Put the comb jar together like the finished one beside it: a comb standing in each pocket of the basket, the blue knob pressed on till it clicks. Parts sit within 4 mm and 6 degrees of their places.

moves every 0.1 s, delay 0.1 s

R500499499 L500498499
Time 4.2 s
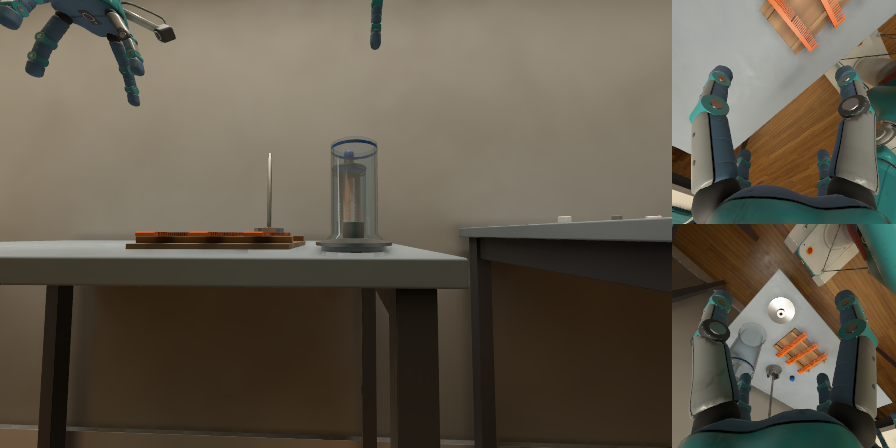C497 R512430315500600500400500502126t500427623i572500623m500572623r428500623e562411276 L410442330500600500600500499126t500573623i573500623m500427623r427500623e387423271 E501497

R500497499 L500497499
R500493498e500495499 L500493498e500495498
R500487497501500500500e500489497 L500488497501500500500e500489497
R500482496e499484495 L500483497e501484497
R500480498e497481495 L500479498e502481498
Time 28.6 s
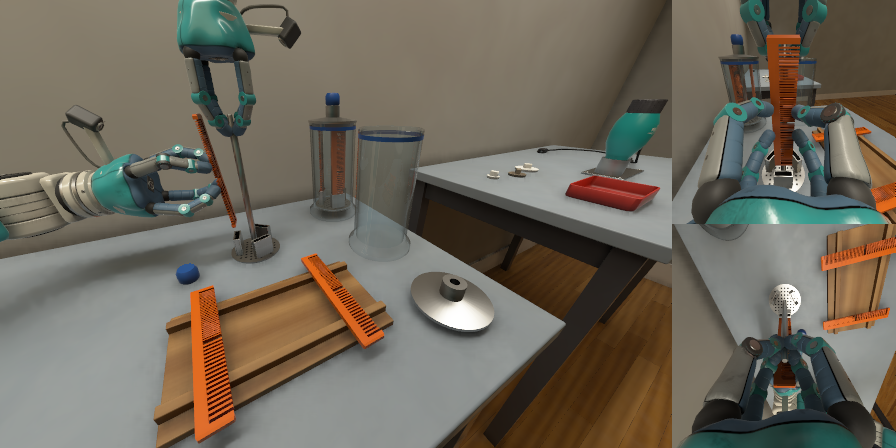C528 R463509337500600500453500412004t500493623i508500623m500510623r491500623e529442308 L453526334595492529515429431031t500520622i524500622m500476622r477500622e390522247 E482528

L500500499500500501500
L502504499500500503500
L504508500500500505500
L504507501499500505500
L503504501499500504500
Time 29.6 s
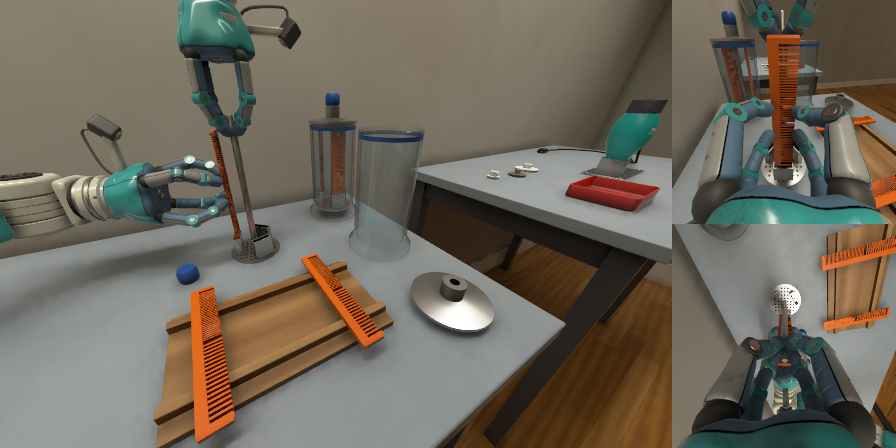C528 R463510337500600500453500412004t500493623i508500623m500510623r491500623e529442308 L454531334596501529522430432031t500520622i524500622m500476622r477500622e389520248 E482528

L500503500
L500501500
hold
hold
L501502499
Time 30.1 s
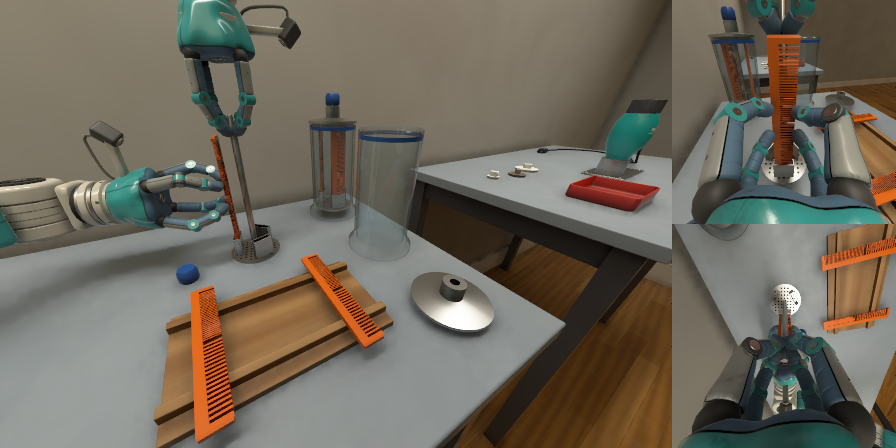C528 R463510337500600500453500412004t500493623i508500623m500510623r491500623e529442308 L454532334596501529522430432031t500520622i524500622m500476622r477500622e390521248 E482528

Ri478501485m499475482r523501484 L501505499
L500508499
L500509500
L501508500
L501506500
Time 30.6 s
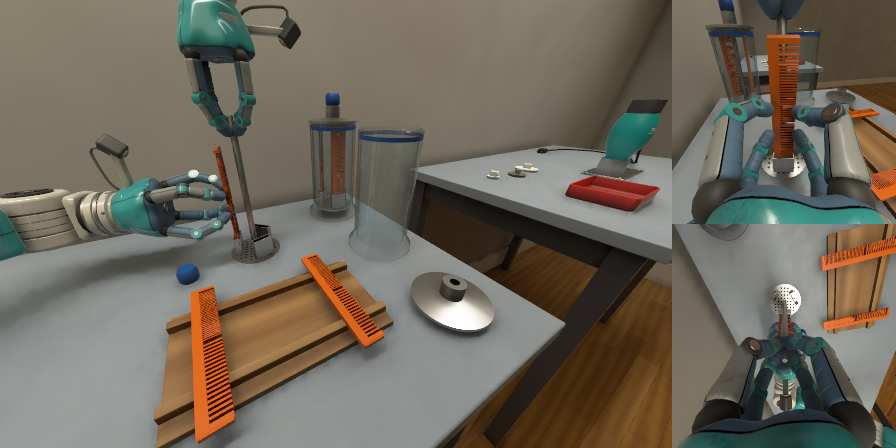C528 R463510337500600500453500412004t500493623i508500623m500510623r491500623e529442308 L454537334596501529522430432031t500520622i524500622m500476622r477500622e392523248 E482528

L500504500
L501503500
hold
hold
hold
Le504506498
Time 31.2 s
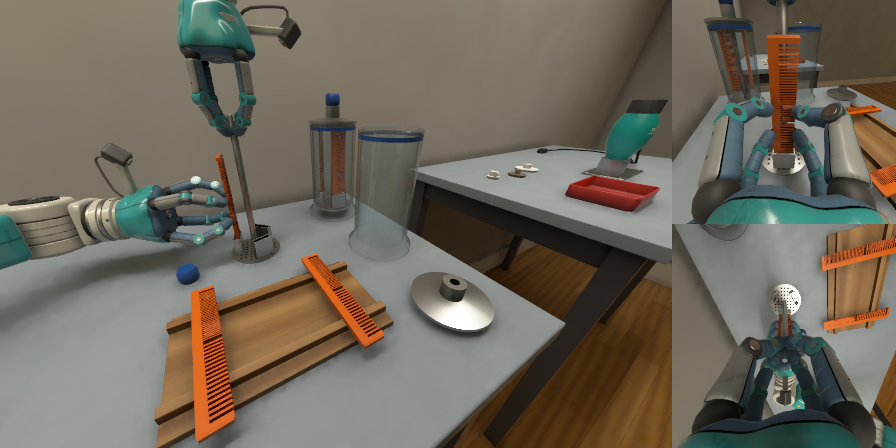C528 R463510337500600500453500412004t500493623i508500623m500510623r491500623e529442308 L454538334596501529522430432031t500520622i524500622m500476622r477500622e393523248 E482528

Le510512496
Le513514496
L500499499e514513496
Le515513497
Lt500488494i480500490m500520490r520500490e513510498
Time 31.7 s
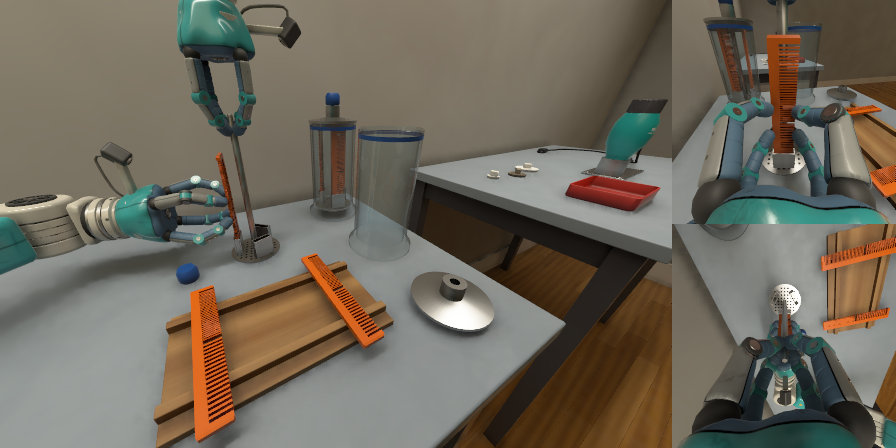C528 R463510337500600500453500412004t500493623i508500623m500510623r491500623e529442308 L454538334596501529522430432031t500520622i524500622m500476622r477500622e399529246 E482528

Ri478501485m499475482r523501483 L499499500t500499498i492500496m500508496r507500496
Ri478501485m499475482r523501483 Lt500513501i508500500m500492500r491500500
Ri478501485m499475482r523501484 L498499499t500518502i515500501m500485501r484500501
Ri478501485m499475482r523501484 L496499498t500517502i517500502m500483502r482500502
Ri478501485m499475482r523501484 L492499497t500509501i510500501m500490501r489500501
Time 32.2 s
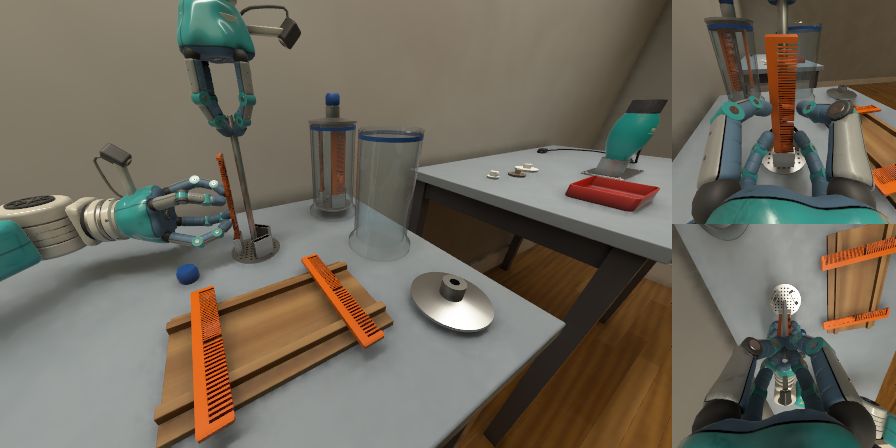C528 R463510337500600500453500412004t500493623i508500623m500510623r491500623e529442308 L454539334596501529522430432054t500534623i533500623m500467623r468500623e400531246 E482528

Ri478501485m499475482r523501484 L486498494499500500500t500503500r496500500
Ri478501485m499475482r523501484 L480498490497500501500
Ri478501485m499475482r523501484 L480497484494500503500
Ri478501485m499475482r523501484 L487496475489499505500
Ri478501485m499475482r523501484 L496495466482498508500
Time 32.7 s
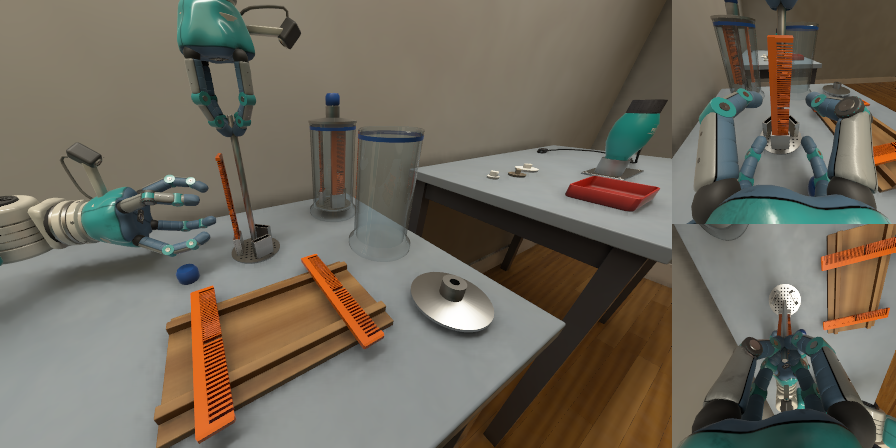C528 R463510337500600500453500412004t500493623i508500623m500510623r491500623e529442308 L445538328595506529524426437065t500539623i539500623m500461623r461500623e391530238 E482528

Ri478501485m499475482r523501484 L504495460477497510500
R501500499i478501485m499475482r523501484 L509494459474496512500
R501496499i478501485m499475482r523501484 L511494460472494512500
R501493499500501500500i478501485m499475482r523501484 L513494463472492512500
R500491499500504500500i478501485m499475482r523501484 L515494465472490513500
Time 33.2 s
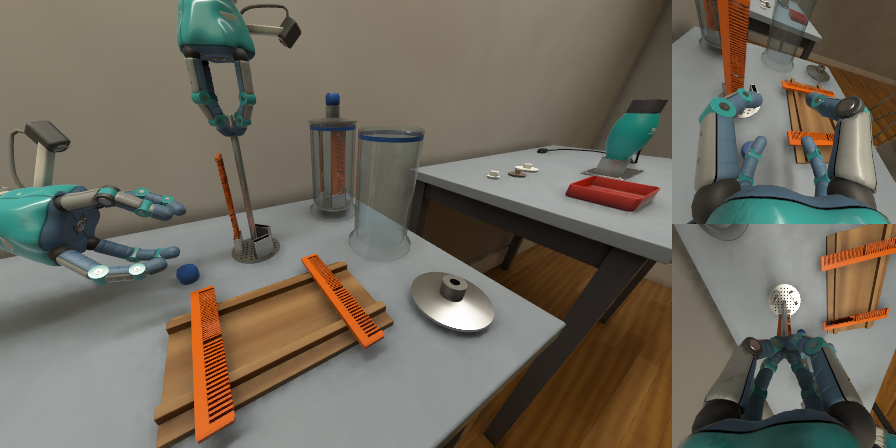C528 R463509337500600500453500412004t500493623i508500623m500510623r491500623e529441308 L448537308588539527545414478065t500539623i539500623m500461623r461500623e372517226 E482528

R500493499500508500500i478501485m499475482r523501484 L517493468473488514500e482465507
R500495500500513500500i478501485m499475482r523501484e498496496 L520493472474486514500
R500497500500518500500i478501485m499475482r523501484e498495496 L525494478475485514500
R500497499500523500500i478501485m499475482r523501484 L530494486476483514500
R501498499500527500500i478501485m499475482r523501484 L533494495478481515500
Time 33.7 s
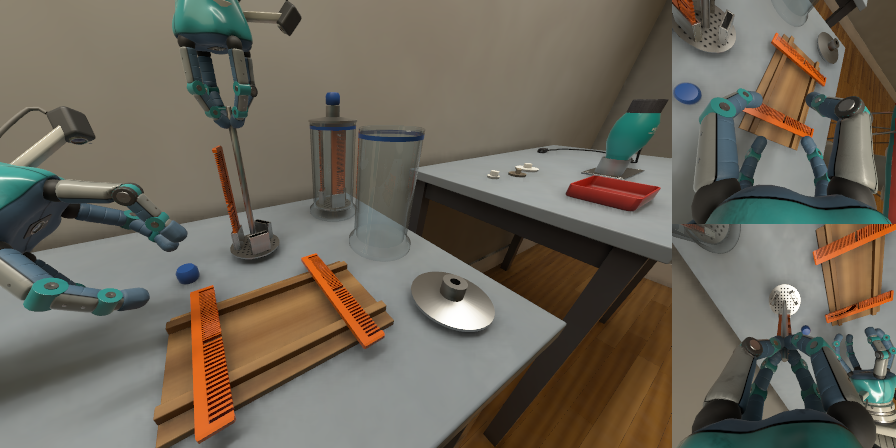C528 R463507337500600500433500425004t500493623i508500623m500510623r491500623e528440306 L458535293567572520565431531065t500539623i539500623m500461623r461500623e370502237 E482528

R501498500500531500500i478501485m499475482r523501484 L534494504479480516500
R501498499500533500500i478501485m499475482r523501484 L534494510481479516500
R500498499500535500500i478502485m499475482r523501484 L533495515482478516500
R500497499500537500500i478502485m499475482r523501484 L532496519484477517500
R500498499500538500500i478502485m499475482r523502484e501502501 L534496522486477518500
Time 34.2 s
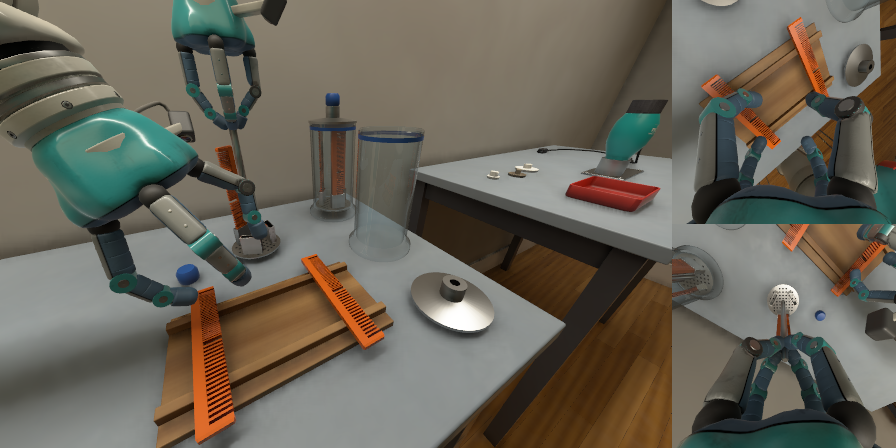C528 R463507337500600500403500477004t500493623i508500623m500510623r491500623e527439305 L475534298535593510559469574065t500539623i539500623m500461623r461500623e394493267 E482528

R501498499500538500500i478502485m499475482r523502484 L535497523489478517500
R501498499500538500500i478502485m499475482r523502484 L533498522491480515500
R500497499501536500500i478502485m499475481r523502484e501499500 L529501519494483513500
R500498498500532500500i478502485m499475481r523502484 L525504516496487511500
R501498499500521500500i478502485m499475481r523502484 L518505512498492507500
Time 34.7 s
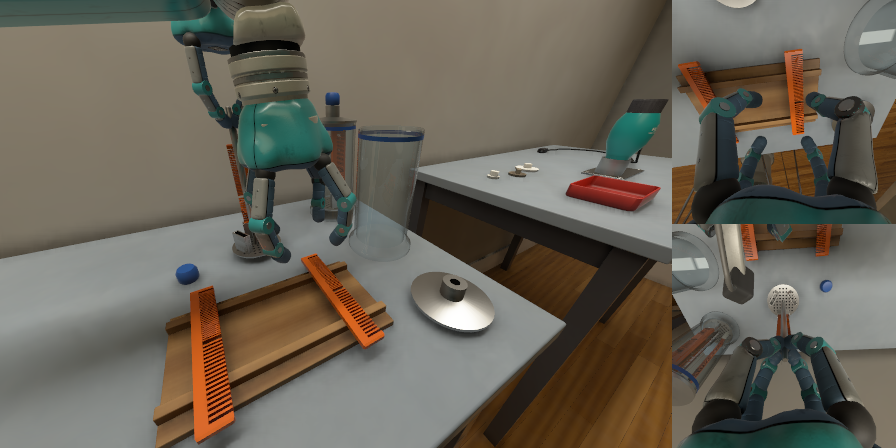C528 R463507337500600500410500544004t500493623i508500623m500510623r491500623e527439306 L492534309505600501532498595065t500539623i539500623m500461623r461500623e425484280 E482528

Ri478502485m499475482r523502484 L508502505500496503500
Ri478502485m499475482r523502484
Ri478502485m499475482r523502484 L500499499
Ri478502485m499475482r523502484
Ri478502485m499475482r523502484
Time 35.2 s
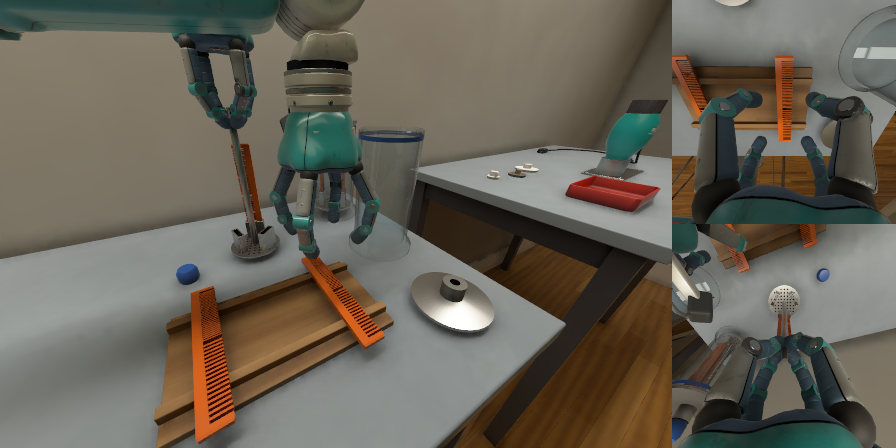C528 R463507337500600500416500555004t500493623i508500623m500510623r491500623e527439305 L495535312500600500527500596065t500539623i539500623m500461623r461500623e429484280 E482528

Ri478502485m499475482r523502484 Lt500497500i498500500m500503500r502500500
R500498499500505500500i478502485m499475482r523502484 L501503498t500495499i493500499m500507499r507500499
R500499499500510500500i478502485m499475482r523502484 L502508496t500498500i498500500m500502500r502500500
R500499499500516500500i478502485m499475482r523502484 L504514494
R501498499500519501500i478502485m499475482r523502484e502501503 L505519493
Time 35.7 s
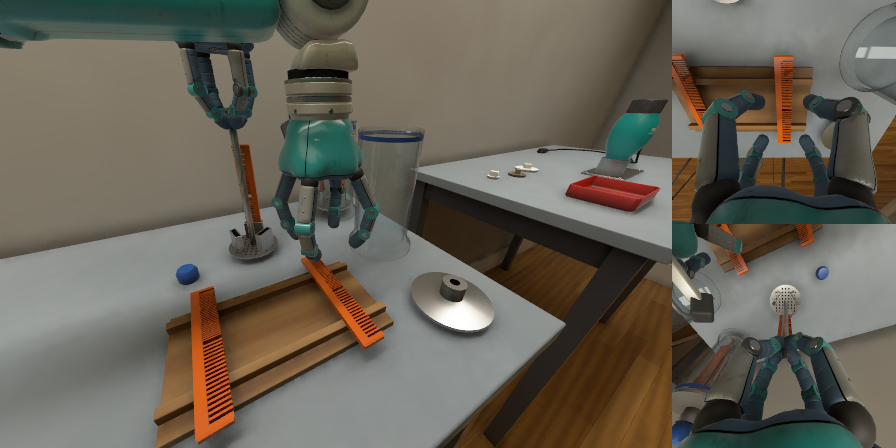C528 R463507337501600500421500561004t500493623i508500623m500510623r491500623e527439305 L495537311501600500527500596058t500536623i535500623m500465623r465500623e429485280 E482528

R501499499500520501500i478502485m499475482r523502484 L505521492500499500500
R501500500500519500500i478502485m499475482r523502484 L505522492
R499501499500515500500i478502485m499475482r523502484 L504521494
R500502499500511500500i478502485m499475482r523502484 L503518495
R501502499500506500500i478502485m499475482r523502484 L501513497
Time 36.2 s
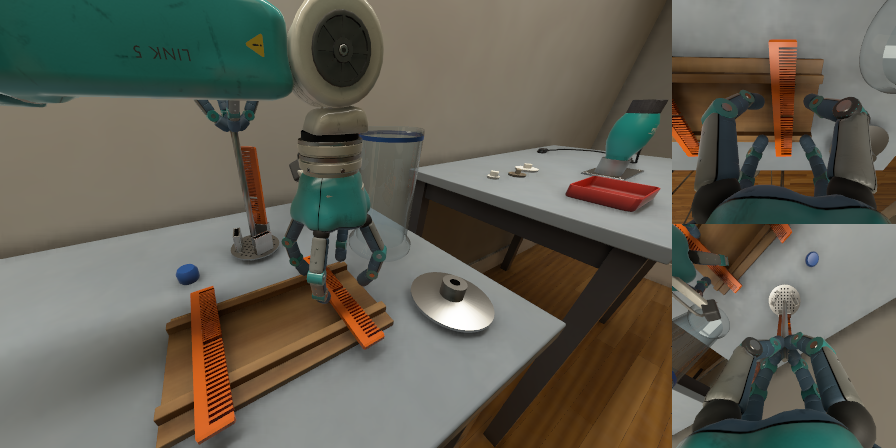C528 R463509337500600500447500585004t500493623i508500623m500510623r491500623e527439306 L498550308501600500527500596060t500537623i537500623m500463623r463500623e431493279 E482528

R500502499i478502485m499475482r523502484 L501507499
R500502498i478502485m499475482r523502484 L500503499
R501502498i478502485m499475482r523502484
R501502499i478502485m498475482r523502484
Ri478502485m498475482r523502484
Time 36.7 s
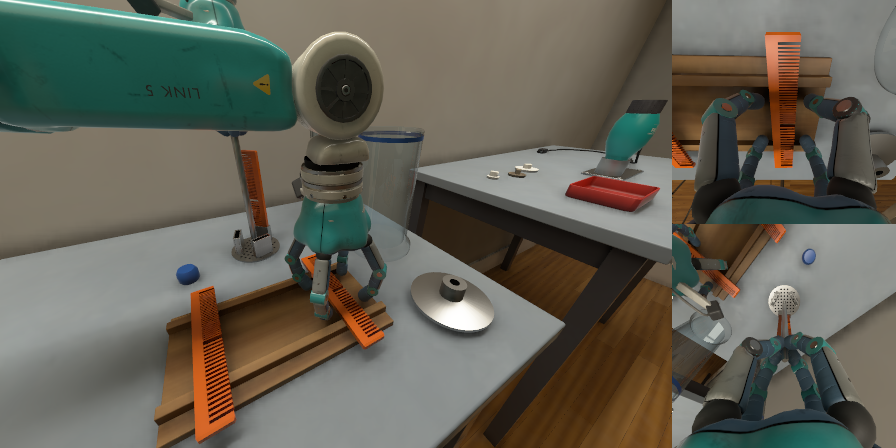C528 R463510337500600500450500587004t500493623i508500623m500510623r491500623e527440306 L498554307501600500526500596060t500537623i537500623m500463623r463500623e431494279 E482528

Ri478502485m498475482r523502484
Ri478502485m498475482r523502484
Ri478502485m498475482r523502484 Lt500497500i497500500m500503500r503500500
Ri478502485m498475482r522502484 L500499500t500488500i488500500m500512500r512500500
Ri478502485m498475482r522502484 L500500500t500488500i488500500m500512500r512500500
Ri478502485m498475482r522502484 Lt500488500i488500500m500512500r512500500
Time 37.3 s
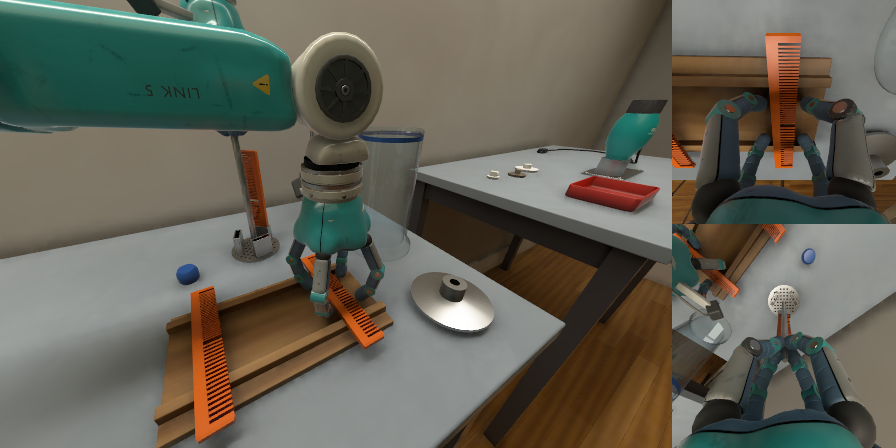C528 R463510337500600500450500587004t500493623i508500623m500510623r491500623e527440306 L497554307501600500526500596047t500530623i530500623m500469623r470500623e431494278 E482528

Ri478502485m498475482r522502485 L501499499t500497499i495500499m500505499r505500499
Ri478502485m498475482r522502485 Lt500491496i486500494m500514494r514500494
Ri478502485m498475482r522502485 Lt500484491i476500487m500524487r523500487
Ri478502485m498475482r522502485 Lt500481490i472500485m500527485r527500485
Ri478502485m498475482r522502485 Li474500486
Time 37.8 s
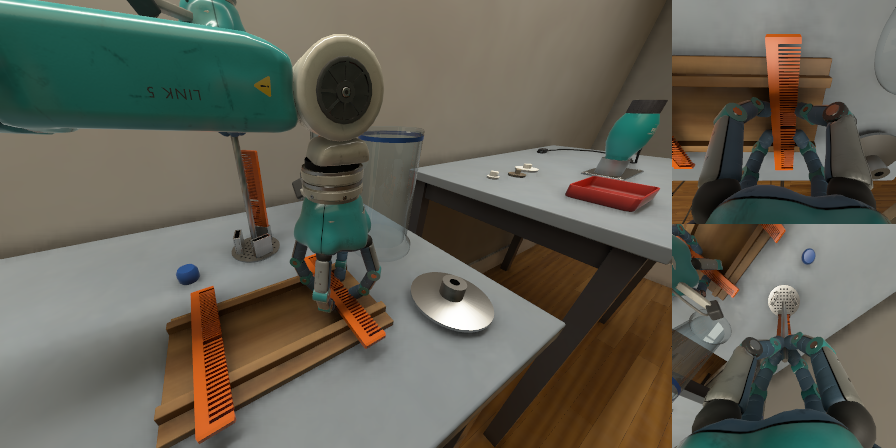C528 R463510337500600500450500587004t500493623i508500623m500510623r491500622e527440306 L498554307500600500526500596033t500523622i524500622m500476622r477500622e431494278 E482528

Ri478502485m498475482r522502485 Lr525500487
Ri478502485m498475482r522502485 Lm500525487
Ri478502485m498475482r522502485 Lt500483492
Ri478502485m498475482r522502485
Ri478502485m498475482r522502485 L500493499
Rt499516489i478502485m498475482r522502485 L499486499500501499500
Rt499516489i478502485m498475482r522502485 L491480497501505496500
Ri478502485m498475482r522502485 L481478493503509492500
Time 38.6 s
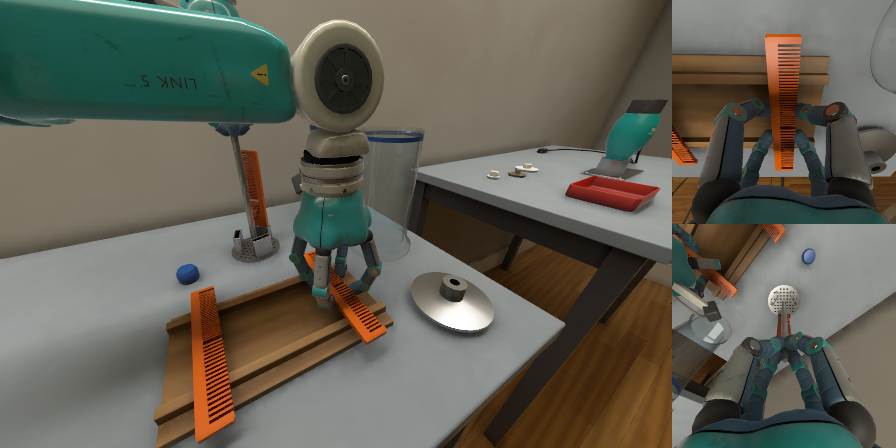C528 R463510337500600500450500587004t500493623i508500623m500510623r491500622e527440306 L498551307501600500527500596033t500523622i524500622m500476622r477500622e431493279 E482528

Rt499516490i478502485m498474482r522502485 L470481488505514488500e445505489
Rt499516490i478502485m498474482r522502485 L462485485507518485500
Rt499516490i478502485m498474482r522502485 L458490484509521483500
Rt499516490i478502485m498474482r522502485 L458493484511522482500
Rt499516490i478503485m498474482r522503485 L459494487514522482500
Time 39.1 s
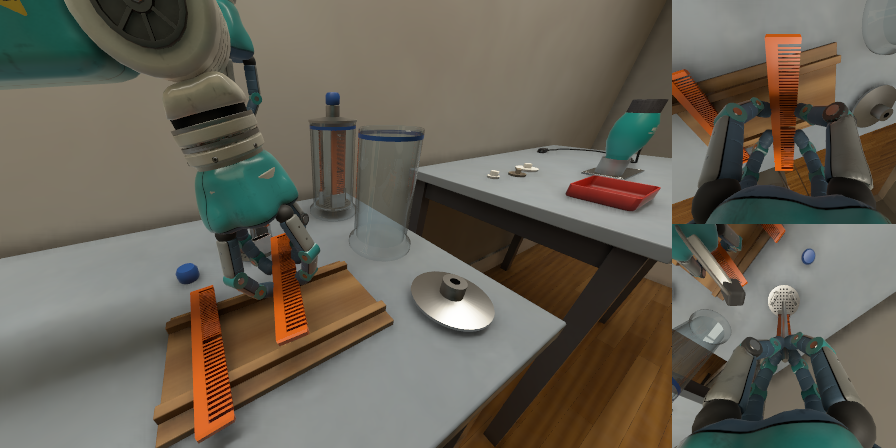C528 R463509337500600500450500587004t500493623i508500623m500510623r491500622e527439306 L481542301525597507551481584033t500523622i524500622m500476622r477500622e401495271 E482528

Rt499516490i478503485m498474482r522503485 L461493491515521482500
Rt499516490i478503485m498474482r522503485 L463490498517521483500
Rt499516490i478503485m498474482r522503485 L465488505519520483500
Rt499516490i478503485m498474482r522503485 L469486512520518484500
Rt499516490i478503485m498474482r522503485 L473484517521517484500
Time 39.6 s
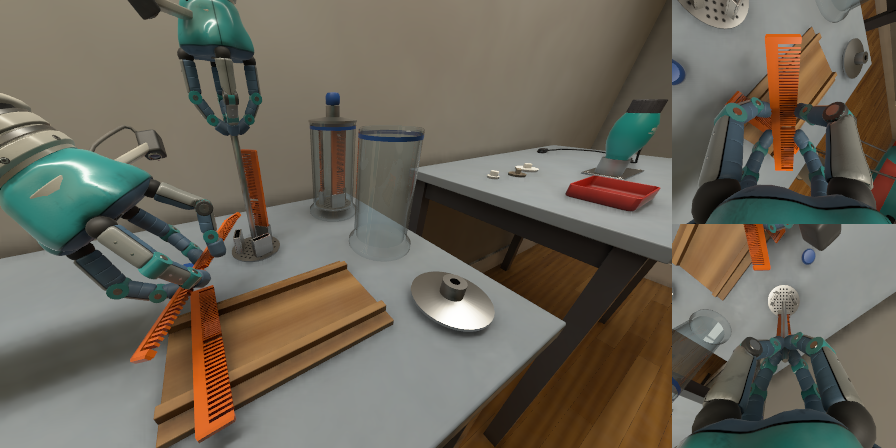C528 R463509337500600500450500587004t500493623i508500623m500510623r491500622e527440306 L460537299563576517564437544033t500523622i524500622m500476622r477500622e371500241 E482528

Rt499516490i478503485m498474482r522503485 L477483522523516485500
R501502499t499516490i478503485m498474482r522503486 L480483525524515485500
Rt499516490i478503485m498474482r522503486 L484482527525513485500
Rt499516490i478503485m498474482r522503485 L486482528527511485500
Rt499516490i478503485m498474482r522503485 L487482529527509486500
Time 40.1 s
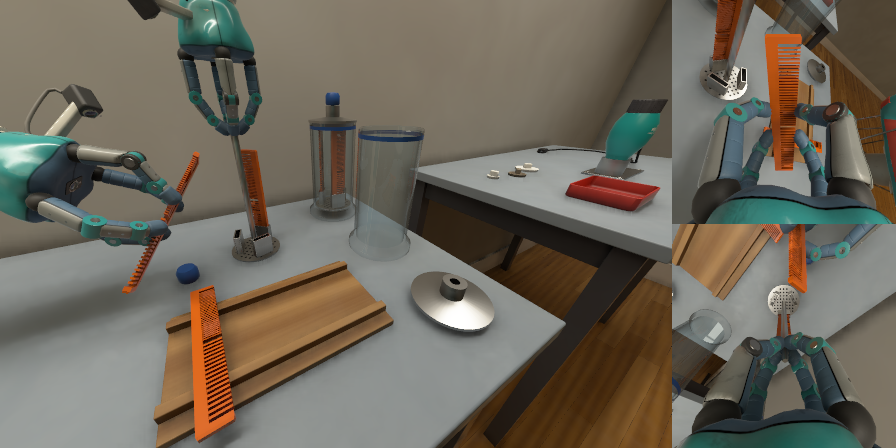C528 R463509337500600500450500587004t500493623i508500623m500510623r491500623e527440306 L449527313586545523547412495033t500523622i524500622m500476622r477500622e373512235 E482528

Rt499516490i478503485m498474482r522503485 L487482530526508487500
Rt499516490i478503485m498474482r522503485 L488484529524506488500
Rt499516490i478503485m498474482r522503485 L489488526521503490500
Rt499516490i478503485m498474482r522503485 L492493521517502493500
Rt499516490i478503485m498474482r522503485 L494498516513501494500
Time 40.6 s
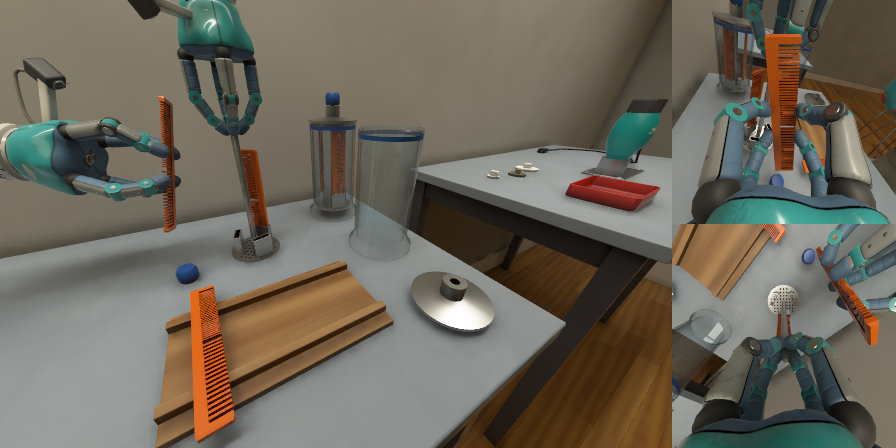C528 R463509337500600500450500587004t500493623i508500623m500510623r491500623e527439306 L443520327595515526526414455033t500523622i524500622m500476622r477500622e383519242 E482528

Rt499516490i478503485m498474482r522503485 L501506511512500495500
Rt499516490i478503485m498474482r522503485 L510514506512500495500
Rt499516490i478503485m498474482r522503485 L520515505512500494500
Rt499516490i478503485m498474482r522503485 L526513506512500494500
Rt499516490i478503485m498474482r522503485 L522509505508499496500
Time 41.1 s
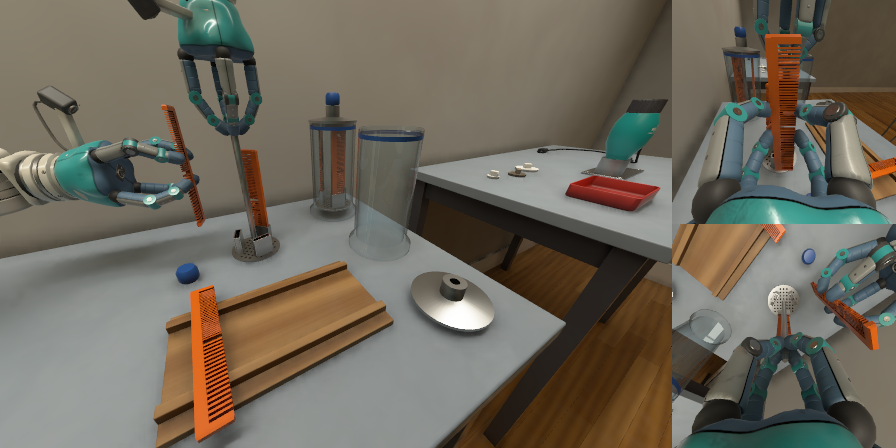C528 R463509337500600500450500587004t500493623i508500623m500510623r491500623e527440306 L448524333597496526515426434033t500523622i524500622m500476622r477500622e397527247 E482528

Rt499516490i478503485m498474482r522503485 L514504503
Rt499516490i478503485m498474482r522503485 L507501501501500500500
Rt499516490i478503485m498474482r522503485 L504500501
Rt499516490i478503485m498474482r522503485
Rt499516490i478503485m498474482r522503485
